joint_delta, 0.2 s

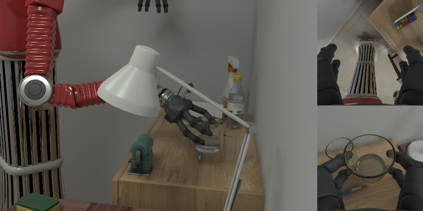R joints -19 16 34 108 -10 -51 133, 338 -673 115, 47 -70 -54, -84 -54 -3, 66, tips 18 -42 146, 18 40 147, -18 40 146, -18 -41 146. L joints 104 0 -84 61 -81 102 -28, 544 -54 458, 0 0 -100, 0 -100 0, 126, tips 18 74 147, 18 -74 147, -18 -74 147, -18 74 147. Torso joints 573. Camera -424 -1501 487, 55 79 -25, 82 -57 2

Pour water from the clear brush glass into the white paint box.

R459530476541588500473485t500518497i500466491m500467492r500534492 L500501500501500500500500
